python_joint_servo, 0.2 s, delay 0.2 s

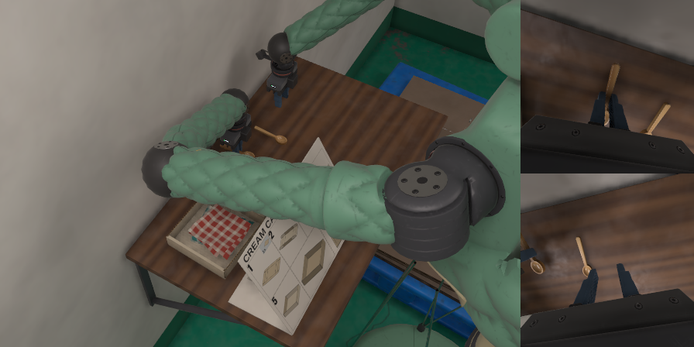R joints 83 27 -120 85 85 -57 41, 809 -120 113, 0 0 -100, 34 -94 0, 35. L joints 70 25 -109 79 75 -60 82, 796 74 33, 0 -1 -100, 36 -93 1, 9. Torso joints 935. Base. Camera -149 799 1534, 45 -39 -81, -66 -75 -1
right.servo_j([1.450, 0.478, -2.091, 1.485, 1.484, -0.989, 0.721])
right.gripper.move(0.035)
left.servo_j([1.226, 0.431, -1.898, 1.375, 1.316, -1.048, 1.437])
left.gripper.move(0.009)
torso.move(0.935)
base.move(0.000, 0.000, 0.000)

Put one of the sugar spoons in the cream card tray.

right.servo_j([1.449, 0.478, -2.090, 1.486, 1.485, -0.989, 0.730])
left.servo_j([1.282, 0.517, -1.908, 1.537, 1.301, -1.081, 1.488])
left.gripper.move(0.006)
